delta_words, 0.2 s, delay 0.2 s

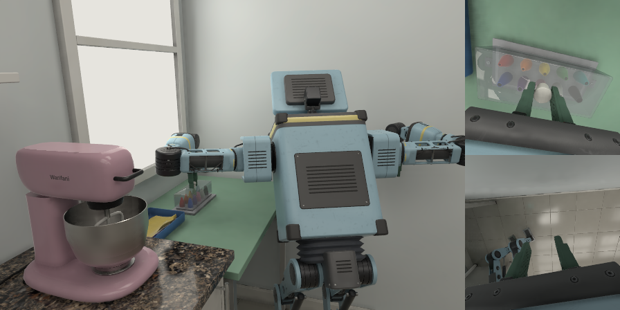R 745 493 1541, 0 100 0, 98 0 -19, 42. L -200 511 1516, 1 100 0, 35 0 94, 27. Base. Camera 609, -1 24 97, 100 3 0

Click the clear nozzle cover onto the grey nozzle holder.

R right 0 L right 1 down 4 tipaway 0 close 26
